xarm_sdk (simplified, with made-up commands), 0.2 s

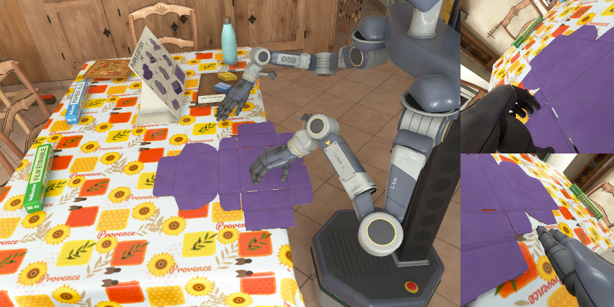R 521 -292 794, 2 4 -100, 80 59 4, 30, tips 56 104 75, 27 143 97, 5 154 102, -17 145 98, -39 120 89. L 456 127 832, 15 -1 -99, -98 10 -15, 63, tips 15 -8 124, 21 -86 126, 4 -86 125, -12 -86 122, -27 -88 109. Base. Camera 536 952 1593, 3 -78 -62, -100 3 -8
right.set_servo_cartesian([521.0, -292.5, 794.5, 177.5, -1.2, 126.4])
right.set_gripper_position(264)
right.move_thumb(55.7, 103.6, 74.5)
right.move_index(26.5, 143.2, 97.1)
right.move_middle(4.6, 153.7, 101.5)
right.move_ring(-17.5, 144.9, 97.6)
right.move_little(-39.1, 120.1, 88.9)
left.set_servo_cartesian([455.8, 127.3, 831.6, -171.5, 0.5, -95.7])
left.set_gripper_position(557)
left.move_thumb(15.3, -8.1, 124.5)
left.move_index(21.0, -85.6, 125.6)
left.move_middle(4.2, -86.3, 125.4)
left.move_ring(-12.5, -86.5, 121.7)
left.move_little(-27.5, -88.5, 109.4)
base.move(0.0, 0.0, 0.0)

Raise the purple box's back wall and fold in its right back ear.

right.set_servo_cartesian([547.1, -309.9, 766.4, 171.5, -0.7, 141.4])
right.set_gripper_position(263)
right.move_thumb(56.3, 103.2, 75.1)
right.move_index(26.7, 143.3, 97.6)
right.move_middle(4.8, 152.9, 102.3)
right.move_ring(-17.8, 145.3, 97.4)
right.move_little(-39.5, 122.0, 86.2)
left.set_servo_cartesian([439.7, 87.8, 824.1, -165.6, 1.5, -97.6])
left.set_gripper_position(559)
left.move_thumb(15.4, -7.9, 124.4)
left.move_index(21.0, -85.7, 125.6)
left.move_middle(4.1, -86.3, 125.4)
left.move_ring(-12.5, -86.2, 121.7)
left.move_little(-27.4, -88.3, 109.5)
base.move(-0.1, -0.1, 0.0)
